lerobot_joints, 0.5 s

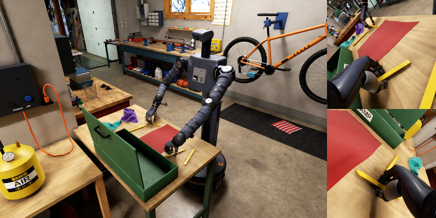R joints 2 43 -31 116 14 -62 40, 446 -229 15, 0 0 -100, 100 9 0, 21, tips 15 28 125, 21 64 126, 4 65 125, -12 65 122, -28 68 109. L joints 66 15 -88 18 124 -77 -112, 612 195 15, 0 0 -100, 24 97 0, 25, tips 15 -27 124, 21 -67 125, 4 -67 125, -12 -65 122, -28 -68 109. Torso joints 765. Base. Camera 1371 953 926, -59 -66 -46, -74 68 -2
{"right_j1.pos": 2.3, "right_j2.pos": 42.9, "right_j3.pos": -31.3, "right_j4.pos": 115.5, "right_j5.pos": 14.3, "right_j6.pos": -61.7, "right_j7.pos": 39.9, "right_grip.pos": 22, "right_thumb_x.pos": 15.5, "right_thumb_y.pos": 28.2, "right_thumb_z.pos": 124.8, "right_index_x.pos": 21.2, "right_index_y.pos": 63.7, "right_index_z.pos": 125.8, "right_middle_x.pos": 4.1, "right_middle_y.pos": 65.2, "right_middle_z.pos": 125.3, "right_ring_x.pos": -12.0, "right_ring_y.pos": 65.0, "right_ring_z.pos": 121.7, "right_little_x.pos": -27.7, "right_little_y.pos": 67.7, "right_little_z.pos": 109.2, "left_j1.pos": 66.0, "left_j2.pos": 14.7, "left_j3.pos": -88.2, "left_j4.pos": 17.9, "left_j5.pos": 124.2, "left_j6.pos": -77.2, "left_j7.pos": -112.4, "left_grip.pos": 26, "left_thumb_x.pos": 15.2, "left_thumb_y.pos": -26.7, "left_thumb_z.pos": 124.1, "left_index_x.pos": 20.7, "left_index_y.pos": -66.7, "left_index_z.pos": 125.4, "left_middle_x.pos": 4.4, "left_middle_y.pos": -66.8, "left_middle_z.pos": 125.1, "left_ring_x.pos": -12.0, "left_ring_y.pos": -65.1, "left_ring_z.pos": 121.6, "left_little_x.pos": -28.1, "left_little_y.pos": -67.6, "left_little_z.pos": 109.1, "t1.pos": 765.4, "forward.pos": 0.0, "left.pos": 0.0, "turn_left.pos": 0.0}

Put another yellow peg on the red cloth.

{"right_j1.pos": 2.3, "right_j2.pos": 42.8, "right_j3.pos": -31.3, "right_j4.pos": 115.4, "right_j5.pos": 14.3, "right_j6.pos": -61.6, "right_j7.pos": 39.9, "right_grip.pos": 0, "right_thumb_x.pos": 15.5, "right_thumb_y.pos": 35.6, "right_thumb_z.pos": 124.1, "right_index_x.pos": 21.3, "right_index_y.pos": 54.1, "right_index_z.pos": 125.1, "right_middle_x.pos": 4.1, "right_middle_y.pos": 55.5, "right_middle_z.pos": 125.3, "right_ring_x.pos": -12.1, "right_ring_y.pos": 55.3, "right_ring_z.pos": 121.7, "right_little_x.pos": -27.8, "right_little_y.pos": 58.0, "right_little_z.pos": 109.2, "left_j1.pos": 66.0, "left_j2.pos": 14.4, "left_j3.pos": -88.2, "left_j4.pos": 17.2, "left_j5.pos": 124.2, "left_j6.pos": -77.4, "left_j7.pos": -112.7, "left_grip.pos": 11, "left_thumb_x.pos": 15.3, "left_thumb_y.pos": -33.4, "left_thumb_z.pos": 124.2, "left_index_x.pos": 20.7, "left_index_y.pos": -57.6, "left_index_z.pos": 125.5, "left_middle_x.pos": 4.5, "left_middle_y.pos": -58.5, "left_middle_z.pos": 125.1, "left_ring_x.pos": -12.1, "left_ring_y.pos": -55.4, "left_ring_z.pos": 121.6, "left_little_x.pos": -27.4, "left_little_y.pos": -57.9, "left_little_z.pos": 109.1, "t1.pos": 765.3, "forward.pos": 0.0, "left.pos": 0.0, "turn_left.pos": 0.0}
